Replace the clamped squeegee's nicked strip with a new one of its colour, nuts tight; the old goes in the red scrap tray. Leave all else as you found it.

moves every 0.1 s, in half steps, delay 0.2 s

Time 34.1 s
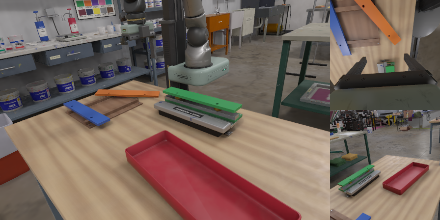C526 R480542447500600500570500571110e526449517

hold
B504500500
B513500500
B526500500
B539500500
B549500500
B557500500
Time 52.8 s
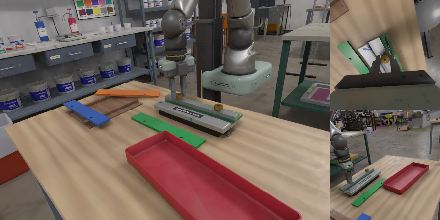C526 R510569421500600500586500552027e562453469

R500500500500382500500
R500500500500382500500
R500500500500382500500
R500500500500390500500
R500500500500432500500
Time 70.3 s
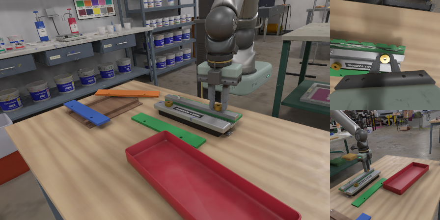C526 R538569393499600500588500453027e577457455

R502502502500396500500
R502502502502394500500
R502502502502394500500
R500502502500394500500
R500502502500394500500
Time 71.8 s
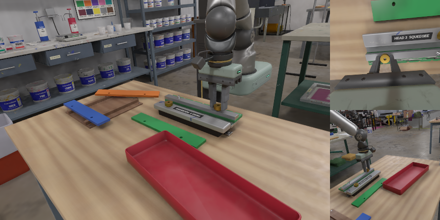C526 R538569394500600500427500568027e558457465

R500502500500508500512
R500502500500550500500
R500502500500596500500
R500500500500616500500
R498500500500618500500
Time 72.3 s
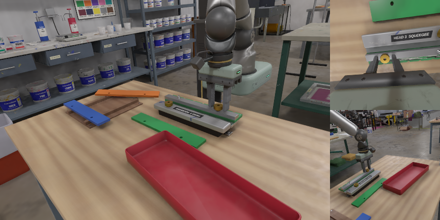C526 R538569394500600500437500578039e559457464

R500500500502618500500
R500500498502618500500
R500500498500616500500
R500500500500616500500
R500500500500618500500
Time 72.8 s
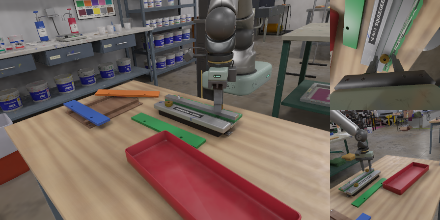C526 R538569394500600500542500591039e566457460

R500500500500618500500
R500500500500618500500
R500500500500618500500
R500500500502616500500
R500500500502618500500
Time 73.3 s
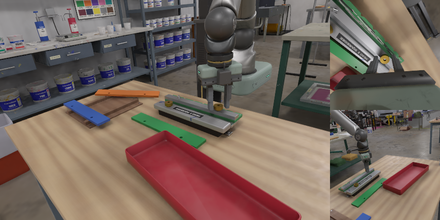C526 R538569394500600500600500502039e574457457

R500502500500618500500
R500500500500618500500
R500500500500618500500
R500500500500616500500
R500502500500616500500e524508488
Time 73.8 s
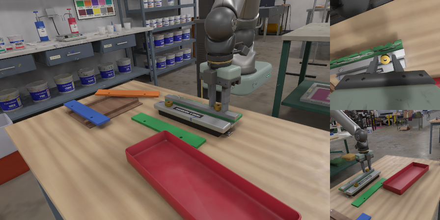C526 R538569394500600500545500411039e582458453

R500500500500618500500
R500500500500618500500
R500500500500616500500
R500500500500616500500
R500500500500602500461
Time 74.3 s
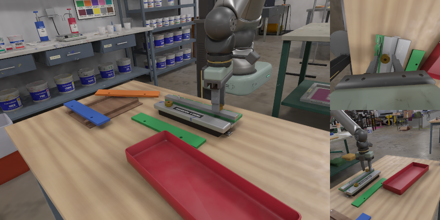C526 R538569394500600500439500421039e590461449

R500500500500518500500
R500500500500430500500
R500500500500390500500
R500500500500382500500
R500500500500380500500
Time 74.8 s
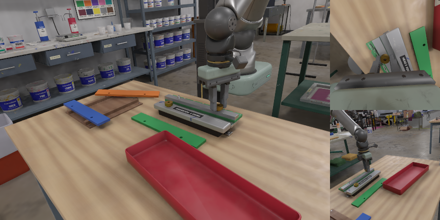C526 R538569394500600500414500449025e593463447

R500500500500382500500
R500500500500382500500
R500500500500382500500
R500500500500384500500
R500500500500384500500
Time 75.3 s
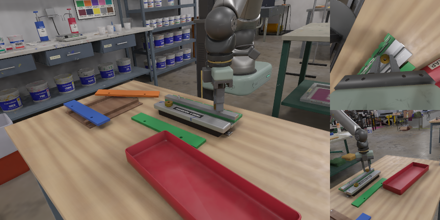C526 R538569394500600500509500400025e584459452

R500500500500382500500
R500500500500382500500
R500500500500382500500
R500500500500382500500
R500500500500384500500
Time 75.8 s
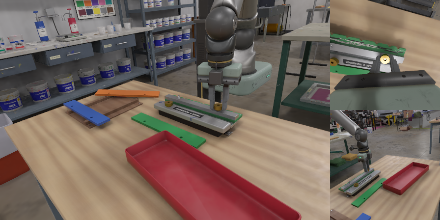C526 R538569394500600500593500464025e576457456

R500500500500382500500
R500500500500382500500
R500500500500382500500
R500500500500382500500
R500500500500382500500
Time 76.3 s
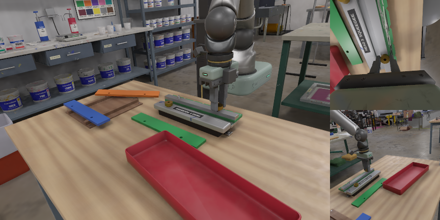C526 R538569394500600500573500569025e569457460

R500500500500384500500
R500500500500384500500
R500500500500382500500
R500500500500390500500
R500500500500432500500
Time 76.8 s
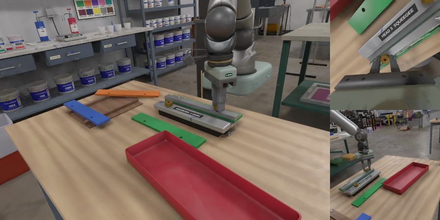C526 R538569394500600500470500595025e562457463

hold
R500500500500496500500
hold
hold
R500500500500550500513
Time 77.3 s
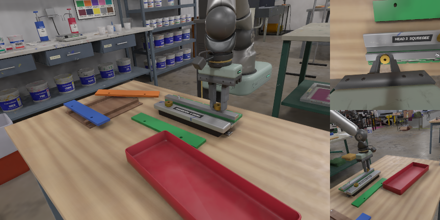C526 R538569394500600500426500567025e558457464

R500500500500600500500
R500500500500618500500
R500500500500618500500
R500500500500618500500e520498491
R500500500500618500500
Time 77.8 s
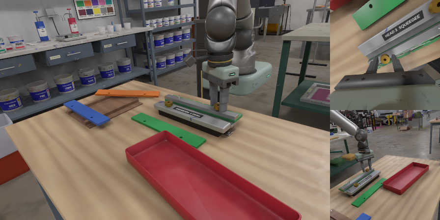C526 R538569394500600500476500597038e563457462

R500500500500618500500
R502500500500616500500
R500500500500618500500
R500500500500618500500
R500500500500616500500
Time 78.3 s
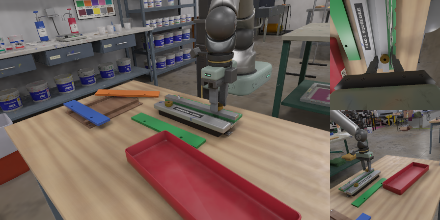C526 R538569394500600500577500564038e569456459

R500500500500618500500
R500500500500618500500
R500500500500618500500
R500500500500616500500
R500502500500616500500
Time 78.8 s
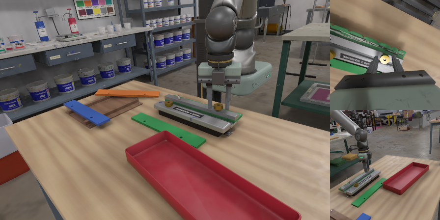C526 R538569394500600500591500458038e577457456

R500502500500618500500
R500500500500618500500
R500500500500618500500
R500500500500618500500
R500500500500618500500
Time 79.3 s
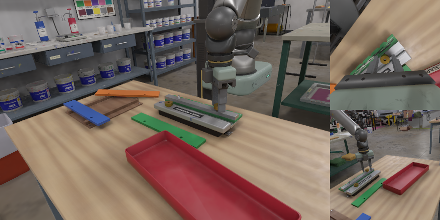C526 R538569394500600500502500400038e585459452

R500500500500616500500
R500500500500616500500
R500500500500602500462
R500500500500518500500
R500500500500430500500
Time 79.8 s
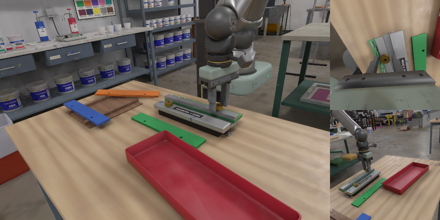C526 R538569394500600500411500454038e594463446

R500500500500390500500
R500500500500382500500
R500500500500380500500
R500500500500382500500
R500500500500382500500
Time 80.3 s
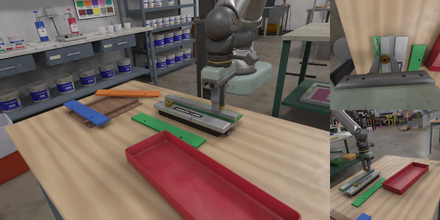C526 R538569394500600500444500417027e590461449

R500500500500382500500
R500500500500382500500
R500500500500382498500
R500500500500384498500
R500500500500384500500
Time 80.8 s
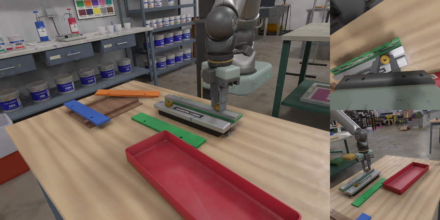C526 R538569394499600500551500414027e581458454

R500500500500382500500
R500500500500382500500
R500500500500382500500
R500500500500382500500
R500500500500384500500
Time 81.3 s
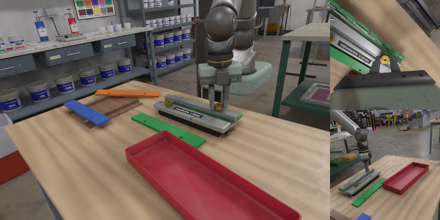C526 R538569394500600500600500508027e574457457

R500500500500384500500
R500500500500382500500
R502500500500382500500e467502514
R502500500500382500500
R502500500500382500500
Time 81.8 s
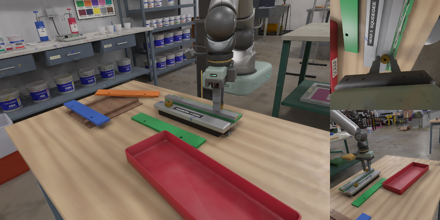C526 R538569394500600500536500593027e567456461

R500500500500382500500
R500500500500390500500
R500500500500432500500
hold
hold
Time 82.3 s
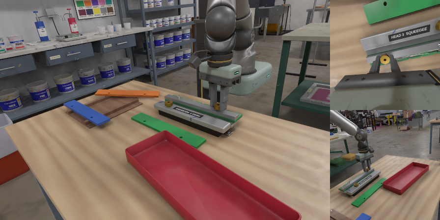C526 R538569394500600500433500574027e558457464

hold
R500500500500550500512
R500500500500600500500
R502500500500616500500
R500500500500618500500
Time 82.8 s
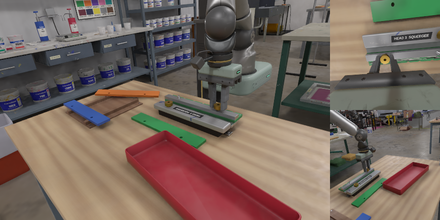C526 R538569394500600500437500578035e559457464

R500500500500618500500
R500500500500618500500
R500500500502618500500
R500500500502618500500
R500500500500616500500
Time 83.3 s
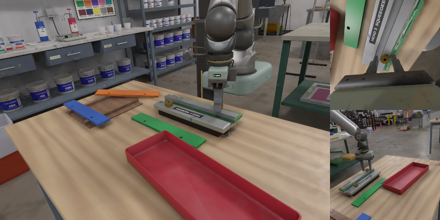C526 R538569394500600500542500591039e567456461

R500500500500616500500
R500500500500618500500
R500500500500618500500
R500500500500618500500
R500500500500618500500
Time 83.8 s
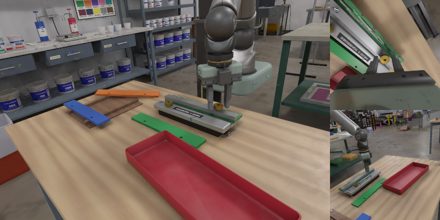C526 R538569394500600500600500502039e574457457

R500500500500618500500
R500500500500616500500
R500500500500616500500
R500500500500618500500
R500502500500618500500e525508486
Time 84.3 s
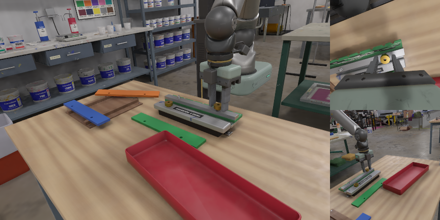C526 R538569394500600500545500411039e582458453

R500500500500618500500
R500500500500616500500
R500500500500616500500
R500500500500618500500
R500500500500602500462
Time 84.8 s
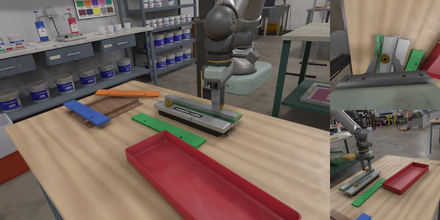C526 R538569394500600500440500420039e590461449

R500500500500518500500
R500500500500430500500
R500500500500390500500
R500500500500382500500
R500500500500380500500
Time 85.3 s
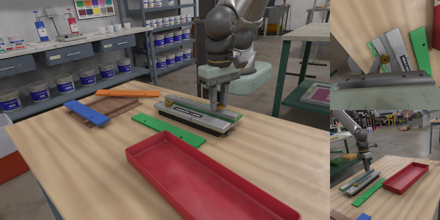C526 R538569394500600500414500449026e593462447

R500500500500382500500
R500500500500384500500
R500500500500382500500
R500500500500382500500
R500500500500382500500
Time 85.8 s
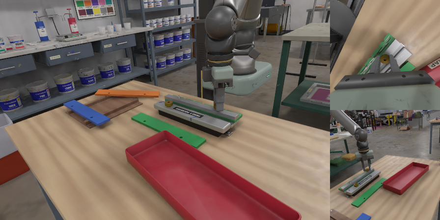C526 R538569394500600500508500400026e584459452

R500500500500382500500
R500500500500382500500
R500500500500382500500
R500500500500384500500
R500500500500384500500
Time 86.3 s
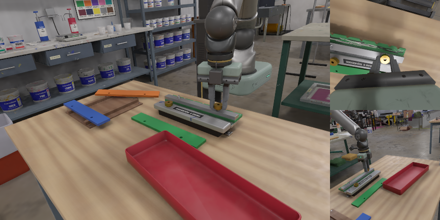C526 R538569394500600500594500465026e576457456

R500500500500382500500
R500500500500382500500
R500500500500382500500
R500500500500382500500
R500500500500382500500
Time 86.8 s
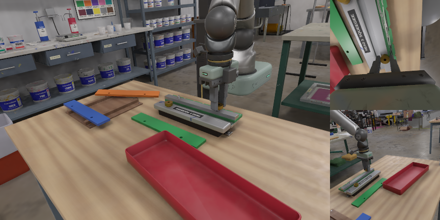C526 R538569394500600500573500569026e569456460

R500498500500384500500
R500496500500384500500
R500494500500382500500
R500496500500390500500
R500498500500432500500
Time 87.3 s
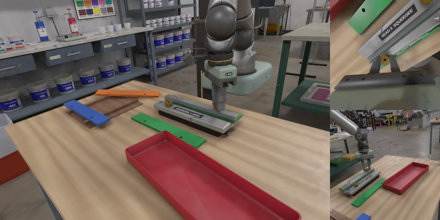C526 R538568394500600500470500595026e562457463

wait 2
R500500500500500500500
hold
R500498500
R500488500
R498478498500504500500
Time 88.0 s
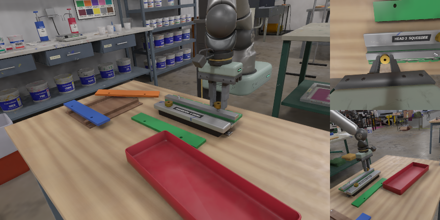C526 R538568394500600500426500567026e559457465

R483476483500528500500
R467482468500558498500
R461502458500586498500e486524465
R462522461500602500500
R476536475500594502500
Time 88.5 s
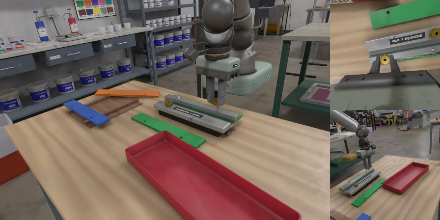C526 R534563390500600500443500582026e559458463

R491540492500574502500
R498528500500542500500
R500514500
R502504500
R500502500500500502513
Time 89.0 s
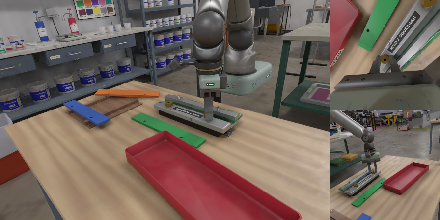C526 R529571384500600500512500599026e558463454

hold
hold
hold
hold
hold
hold
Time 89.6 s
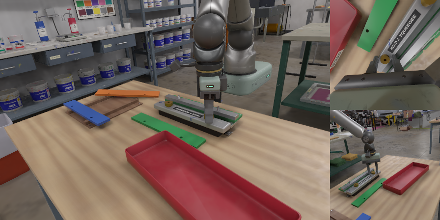C526 R529572384499600500513500599039e559463454

R500476500
R499454506500502500500
R495452530500522500500
R488466555500546500492
R484480576500562500500
R483496584500568498500
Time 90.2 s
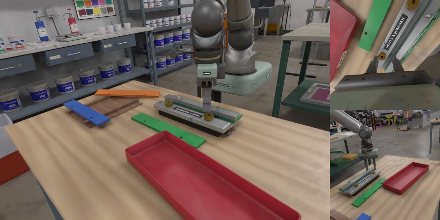C526 R528564389499600500525500597039e561460458

R485514573500560498500
R489528553500544500500
R495540530500524500500
R498542510
R500534500502500500500
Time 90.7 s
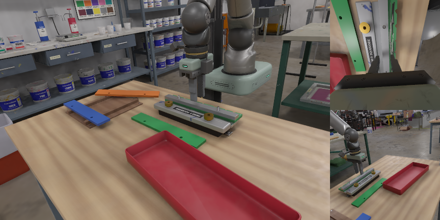C526 R524566407500600500569500572031e565453467

R500518500
R500508500
R500504500500500500469
hold
hold
